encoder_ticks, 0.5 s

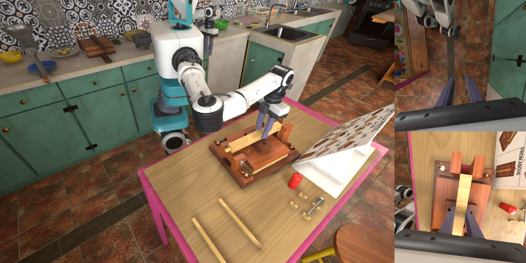R joints 83 98 -76 121 -85 96 9, 306 -451 140, -1 0 -100, 24 -97 0, 29. L joints 67 84 -51 121 97 -105 66, 339 390 173, 0 0 -100, -49 87 0, 34. Torso joints 385. Base. Camera -116 -934 678, 20 71 -68, 96 -27 1
2991,3165,1185,3426,1077,3139,2155,29,2805,3009,1472,3429,3148,856,2804,34,385,0,0,2048

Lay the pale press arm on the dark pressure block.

2989,3138,1190,3408,1074,3144,2165,19,2805,3010,1472,3429,3148,857,2804,34,385,0,0,2048
